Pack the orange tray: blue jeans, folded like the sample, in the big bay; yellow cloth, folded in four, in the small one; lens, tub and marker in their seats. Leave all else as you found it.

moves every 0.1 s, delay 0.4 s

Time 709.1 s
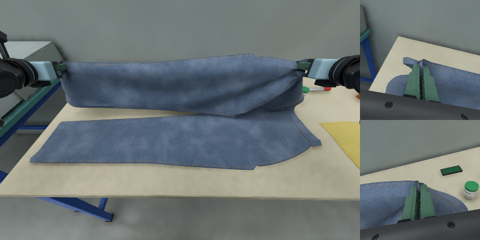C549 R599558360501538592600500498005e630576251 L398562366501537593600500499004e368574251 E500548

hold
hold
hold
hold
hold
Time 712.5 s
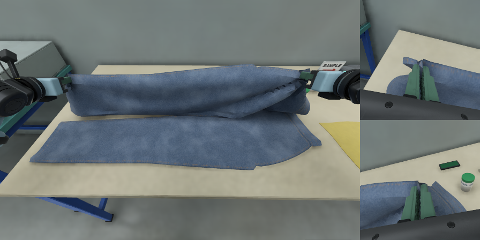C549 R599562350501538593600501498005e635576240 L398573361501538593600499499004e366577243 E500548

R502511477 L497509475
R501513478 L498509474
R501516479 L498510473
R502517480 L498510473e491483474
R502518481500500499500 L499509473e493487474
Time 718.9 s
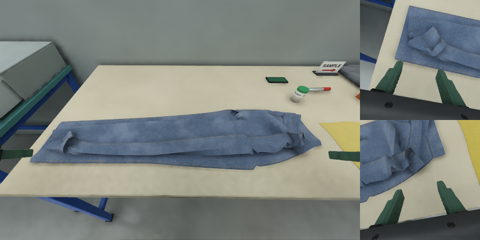C549 R609586294500586551600499501060e642565203 L389588297500586551600500500060e355557203 E500548

R500496509492484498500 L501504511492500500500
R501497509493484498500 L502503511492500500500
R501496509493484497497 L502503511491500500500
R500496509492484497500 L502503511491500500500
R500498509493484497500 L501503511492500500497
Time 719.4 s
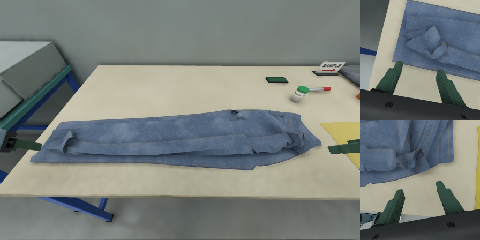C549 R609585299490593536595498531057e646553213 L390590303500593537600500500060e353547217 E500548

R499501509496484497500 L501504511492500500500
R499503509498484497500 L502504511492500500500
R499504509498484496500 L502503511492500500500
R498504509498484496500 L502502511492500500500
R498503510498484496500 L502503511492500500500
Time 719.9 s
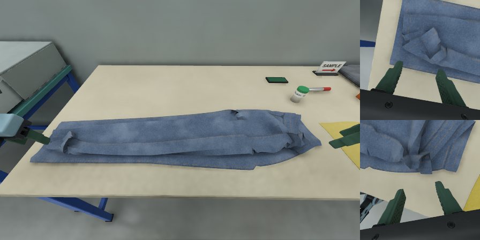C549 R609583304486597520581500558054e646540223 L391592309500598522600500500057e355537230 E500548

R498504509498485496500 L501503511491500500500
R499504509498485496500e495491517 L501503511491500500500
R499504509498484496500e494491518 L502502511492500500500
R498504510498484496500 L502503511492500500500
R498503510498484496500 L501502511492500500500
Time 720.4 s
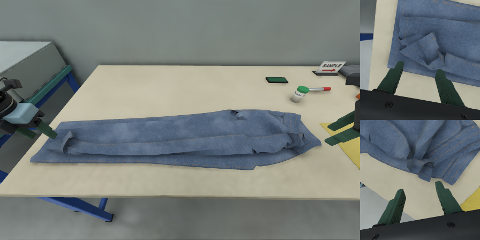C549 R608585309488599512560497580054e644531232 L392594315500600507600500500057e359530244 E500548

R499503509498484496500 L501503511492500500500
R499503509498485496500 L502502511492500500500e514500524
R499503510498485496500 L502502511491500500500
R499504510498484496500 L502503511492500500500
R499504510498484496500 L502503512492500500500
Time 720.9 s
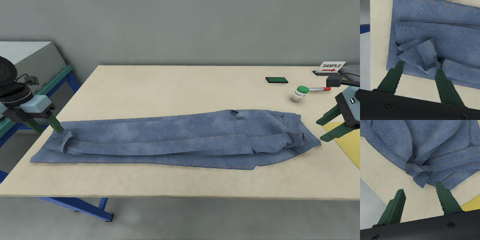C549 R607587314493600505533498594054e640526241 L392595321500600491600500500057e366526256 E500548

R500503507498488497500 L501502509494500500500
R500501503499494498500 L501500504497500500500
L500500500
hold
R500500500
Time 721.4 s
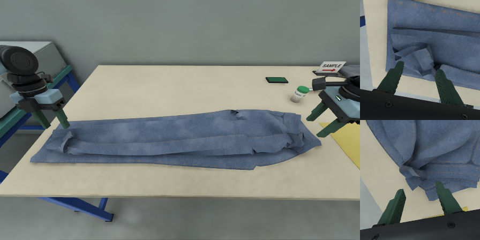C549 R607589319499600500505500600054e636522249 L393597327500597475600500500057e374527268 E500548

R501501499500504500500 L500502501500500500496
R502503497500511500500 L501505501
R503504495500516500500 L501507501500500500496
R503504495501518500500 L501508501
R503504495501518500500 L500508501
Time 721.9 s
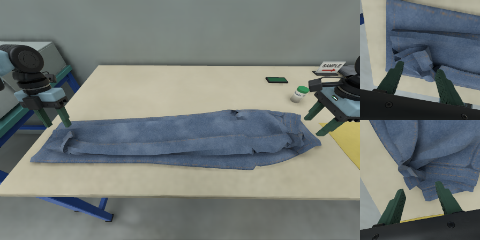C549 R607589320501600499503501600054e636522250 L393597327500597474600500500057e375527269 E500548

R503505494500518500500 L500508501
R503505494500518500500 L501508501500500500497
R502505494500518500500 L501508502
R503505494500517500500e504508495 L501508502
R503505494500517500500e504507494 L501508501
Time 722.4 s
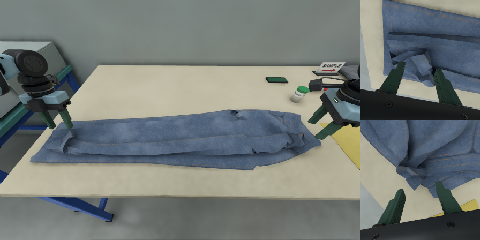C549 R609591317501600500532500595054e637523247 L394601328500596474600500500052e376528270 E500548

R503507496500514501500 L501508500
R501512498 L500508500
R500516500 L500508500
R500517500 L500508500
R500517500 L500507500
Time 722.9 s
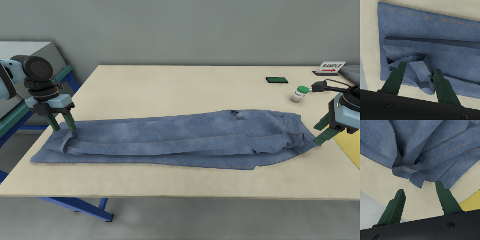C549 R610594314500600500561500579054e639526244 L394605329500596474600500500049e376530271 E500548

R500517500 L500507500
R500517500 L500507500
R500516500 L499508500
R500513500 L499506500
hold
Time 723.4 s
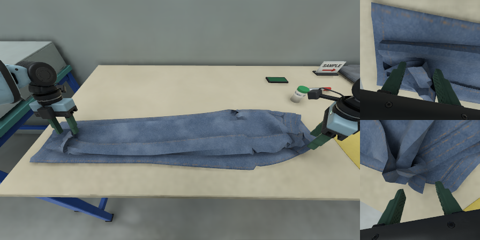C549 R610603313500600500563500577054e639527245 L394609329500596474600500500049e377532272 E500548

R500501500
hold
hold
R500500500500500500491 L500500500500500500491
hold
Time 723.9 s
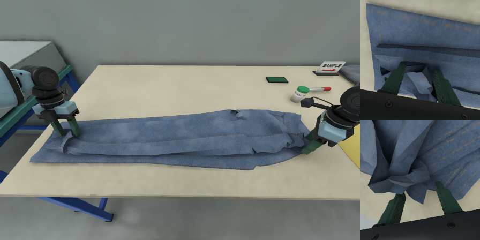C549 R610609314500600500563500578054e639528247 L394612329500596474600500500049e377533272 E500548

hold
hold
hold
hold
hold
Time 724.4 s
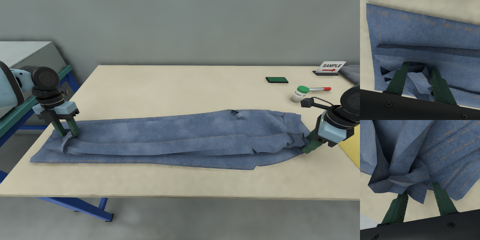C549 R610609313500600500563500578045e639528247 L394612329500596474600500500040e377533272 E500548

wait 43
R500500500500500500491 L501500500500500500492
hold
R499500500
hold
hold
hold
hold
hold
hold
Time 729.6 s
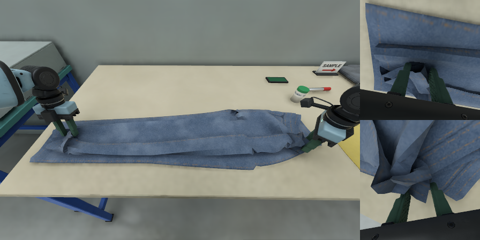C549 R610609313500600500563500578036e638528247 L394612329500596474600500500032e377533273 E500548

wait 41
R500500500500500500491 L500500499500500500492
hold
hold
L500501500500500500497
hold
L500500500
hold
hold
hold
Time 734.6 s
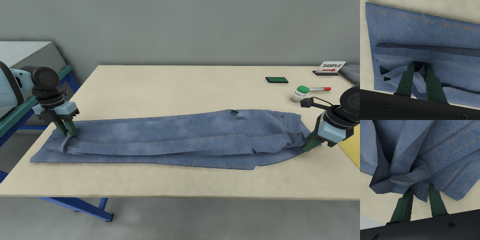C549 R610609313500600500563500578027e638528247 L394612328500596474600500500021e377533272 E500548

L500500500500500500503
hold
hold
L500500500500500500497
hold
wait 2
